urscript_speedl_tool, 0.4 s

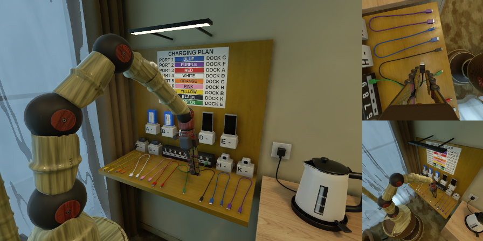R 61 461 777, 16 98 -11, -58 1 -81, 15. Base. Camera 552, 0 26 97, 100 0 0

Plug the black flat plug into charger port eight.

speedl(in_tool([-0.029, -0.052, -0.020, 0.22, 0.00, -1.12]), a=5)
rq_move(255)
set_base([0.000, 0.000, 0.000])
